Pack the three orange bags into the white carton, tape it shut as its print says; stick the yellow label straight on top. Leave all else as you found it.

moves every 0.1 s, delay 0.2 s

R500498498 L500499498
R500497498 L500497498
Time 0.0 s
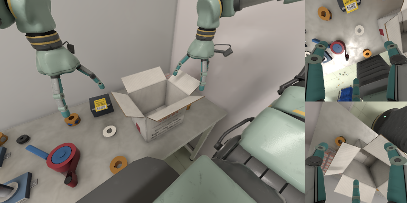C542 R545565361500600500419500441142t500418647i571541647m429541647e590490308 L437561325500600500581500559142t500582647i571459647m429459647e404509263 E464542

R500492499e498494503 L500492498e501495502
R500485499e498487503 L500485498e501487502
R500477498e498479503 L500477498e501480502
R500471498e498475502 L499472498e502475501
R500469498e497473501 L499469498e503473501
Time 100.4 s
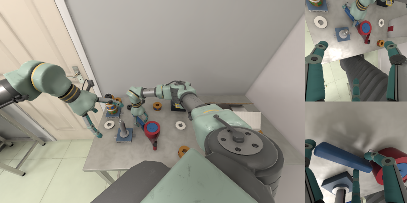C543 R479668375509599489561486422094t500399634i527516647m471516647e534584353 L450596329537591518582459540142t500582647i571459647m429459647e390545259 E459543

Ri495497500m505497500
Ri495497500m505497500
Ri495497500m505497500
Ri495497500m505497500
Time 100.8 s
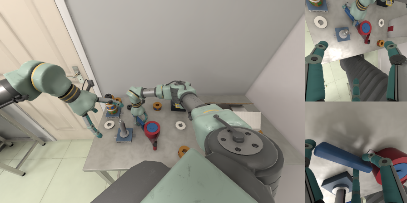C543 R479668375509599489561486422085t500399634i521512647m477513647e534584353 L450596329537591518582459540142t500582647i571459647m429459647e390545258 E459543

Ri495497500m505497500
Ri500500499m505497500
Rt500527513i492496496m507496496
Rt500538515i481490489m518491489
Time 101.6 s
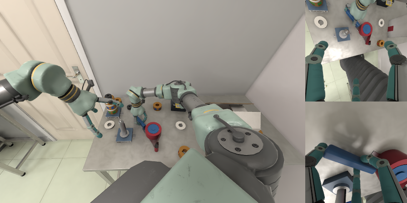C543 R479668375508599490561487422065t500419644i516513647m484512646e534584354 L450596329537591518582459540142t500582647i571459647m429459647e390545259 E459543

Rt500525506i468479476m530481478
hold
Rt500523506i468480477m530483479
Ri468481477
Rt500522506i468482478m530484480
hold
Rt500521505i469483479m530484480
hold
Rt500521505m530485480
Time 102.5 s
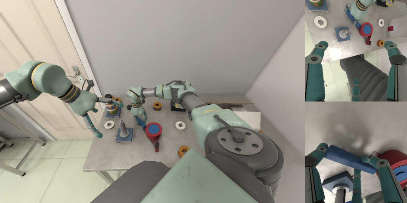C543 R479668375509599489561486422065t500420645i516515647m485514647e534584354 L449596329537591518582459540142t500582647i571459647m429459647e390545259 E459543

Ri469483480m530485481
Ri469484481m529486482
hold
Ri468484479m530486481
hold
Ri468484479
Ri469485481m529486482
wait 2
R500493498
R500485498
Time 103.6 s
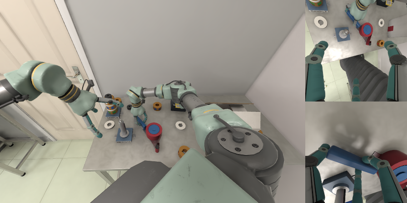C543 R479668375509599489561486422066t500423646i516517648m484516647e534584354 L449596329537591518582459540142t500582647i571459647m429459647e390545259 E459543

R500476498t500518504i466482477m531484480
R500468498i464481475m533482477
R501455498499501500500
R503445500500502501500i467483478m531484480
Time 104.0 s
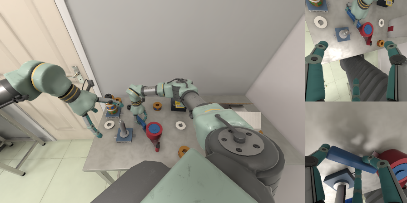C543 R479662375508599490561487422065t500424646i516517648m484516648e537581354 L450596329537591518582459540142t500582647i571459647m429459647e390545258 E459543

R509440505501505505500
R515442511502508509500
R521448515503511513500i466483477
R523453517504512515500
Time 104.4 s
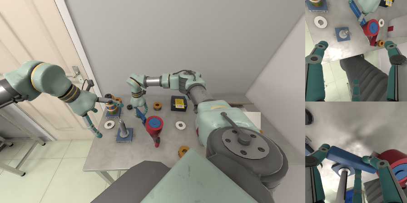C543 R482642377501600492558493419065t500424646i516517648m484516648e547571357 L450596329537591518582459540142t500582647i571459647m429459647e390545258 E459543

R524456518504513516500
R524456518504513516500i467484478
R524456518504513516500
R524457517504512516500m532483479
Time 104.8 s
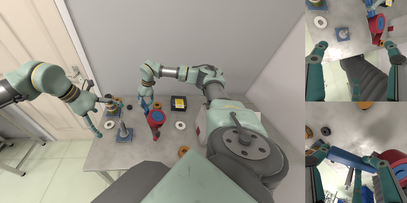C543 R488629383482598499546507412065t500424646i516517648m484516648e560567355 L449596329537591518582459540142t500582647i571459647m429459647e390545258 E459543

R524457517504512516500
R524457517504512516500
R524457517504513516500
R523458517504513517500
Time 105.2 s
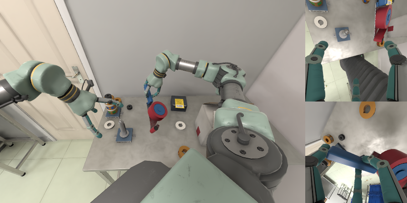C543 R497612391460591511527523406065t500424646i516517648m485516648e580562348 L449596329537591518582459540142t500582647i571459647m429459647e389545258 E459543

R523458517504513517500i468485480m531483479
R523458517504513517500
R523457518504513517500
R523457517504512517500i466484478m532481478
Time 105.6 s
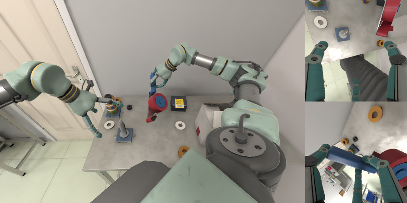C543 R505597399445580524505533406066t500424646i517517649m485517647e592558340 L449596329537591518582459540142t500582647i571459647m429459647e389545258 E459543

R523457517505512517500
R523458517505513517500i467485479m530481479
R522459517504513516500
R521462515504512515500
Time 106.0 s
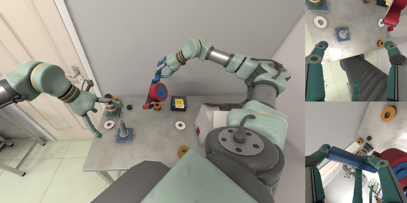C543 R512582406434565539483538409065t500424646i518517649m486517647e601553333 L449596329537591518582459540142t500582647i571459647m429459647e389545258 E459543

R517468512503509513500
R512476508502506510500
R506486503
R502493500500502502500
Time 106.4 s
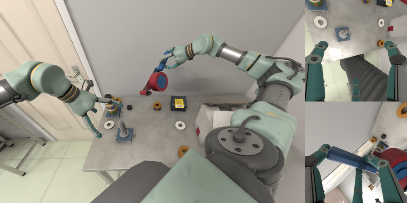C543 R518572412431552550467538414066t500424646i518517649m487517647e604551329 L449596329537591518582459540142t500582647i571459647m429459647e389545258 E459543

hold
R500497498499500501500
Ri465486479
R500497497
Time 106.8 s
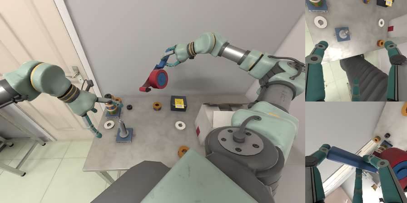C543 R519570413430550552464538415066t500424646i518517649m487517647e605550328 L449596329537591518582459540142t500582647i571459647m429459647e389545258 E459543

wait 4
R499498497
hold
hold
hold
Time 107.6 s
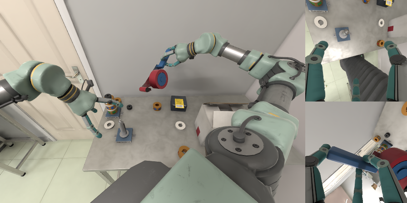C543 R519570413430550551464538415066t500424646i518517649m487517647e605550328 L449596329537591518582459540142t500582647i571459647m429459647e389545258 E459543

Rt501517504i465486478m528480480 B500500499
B495496493
B487490480
B477484466
Rt501517503i464485477 B467478452
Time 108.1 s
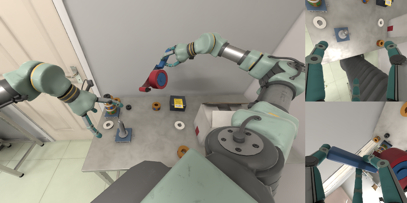C543 R520570412430550551465538415066t500424646i518517649m487517647e608550328 L450597329538591518582458540142t500582647i571459647m429459647e392545258 E459543

B459473442
R507497496498500501500 B454469434
Ri465486478 B451467429
B449467426
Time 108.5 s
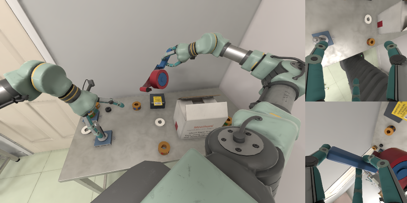C543 R520570412430550551464538415065t500425646i518517649m487517647e607550326 L450596328537591518582459539142t500582647i571459647m429459647e390545258 E459543

R495496497 B449468427
B452470431
B458472438
B465476447
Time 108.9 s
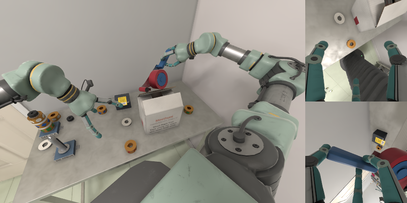C543 R519570412430550551464537414065t500425646i518517649m487517647e604550327 L448596328537591518582459540142t500582647i571459647m429459647e388545257 E459543

B473481459
B482488473
B492494488
hold
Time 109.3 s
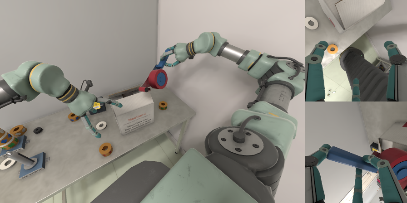C543 R518570413430550551464537414065t500425646i518517649m487517647e602551329 L447596329537591518582459540142t500582647i571459647m429459647e386545258 E459543

hold
hold
hold
hold
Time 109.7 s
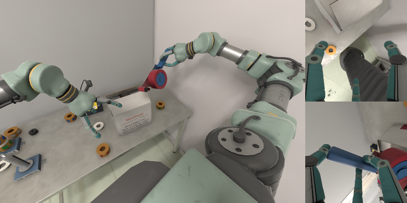C543 R519570412430551551465537414065t500425646i518517649m487517647e606550329 L449597329538591518582458540142t500582647i571459647m429459647e390545258 E459543

hold
hold
hold
hold
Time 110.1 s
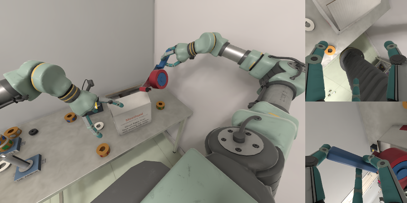C543 R519570412430550551464537414065t500425646i518517649m487517647e605550328 L449596329537591518582459539142t500582647i571459647m429459647e388545258 E459543

hold
hold
R502499499499501501500 L505500496501500497500
R502501502499502502500 L510503494502501493500
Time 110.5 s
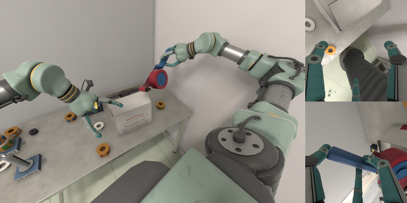C543 R519570412430550551464537414065t500425646i518517649m487517647e606550328 L449596329537591518582459540142t500582647i571459647m429459647e389545258 E459543

R502504506500504504500 L515508490503502487500
R501506508500505505500 L520510487504503482500
R503508510500506506500 L524512485504503479500
R504509510500506506500 L527513485505503478500
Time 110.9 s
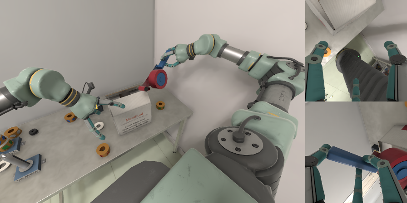C543 R519572415430548554460536416065t500425646i518517649m487517647e605550328 L454599327549585519576447537142t500582647i571459647m429459647e386553256 E459543

R506510510501506507500 L528513485505503477500
R507510510501506507500 L529514485505503477500
R508510510501507507500 L528514484505503477500
R508510509500507506500 L528514484505503477500
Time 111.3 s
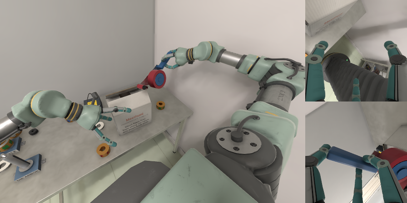C543 R522576420431542559451534420065t500425646i518517649m487517647e606551328 L465603322571567521560426531142t500582647i571459647m429459647e384572250 E459543

R508510508500506507500 L528514485505503477500
R508510507501506507500 L528514485505503477500
R509510507501506507500 L528514485505503477500
R510509506502506507500 L528514485505503477500
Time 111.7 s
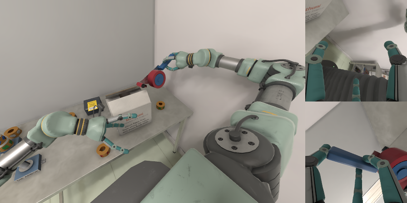C543 R525580424433536565443531424065t500425646i518517649m487517647e606551328 L475608317588542521537410524142t500582647i571459647m429459647e388593244 E459543

R511509505502506507500 L529514485505504477500
R511509504502506507500 L529514485505504477500
R510508503501505507500e500508501 L528513486504503478500
R510508502501505507500e500511500 L526513487504502480500e524529492
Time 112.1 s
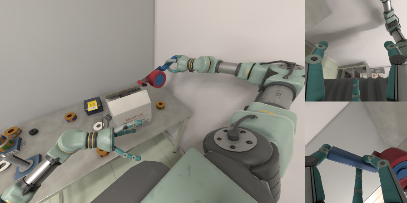C543 R529585427436528571435529430065t500425646i518517649m487517647e606552328 L486613312597515519511402517142t500582647i571459647m429459647e398612237 E459543

R511507501502504507500 L526513487504502480500e541536488
R512506500503504507500 L526513487504503479500
R512507498503504508500 L527513487503502477500
R514508497503504508500 L525512490501501477500
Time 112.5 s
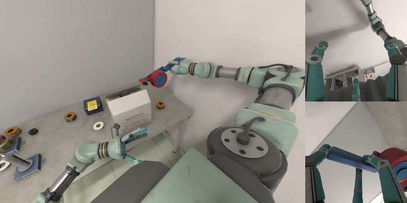C543 R534588429438521576429527435065t500425646i518517649m487517647e607554327 L495617308598488516486402513142t500582647i571459647m429459647e412626232 E459543

R515508496503504508500 L520509496498499478500
R516508496503504508500 L514505502494497479500
R514506495503503507500 L506500508490496481500
R510503495502502505500 L498496514487494483500
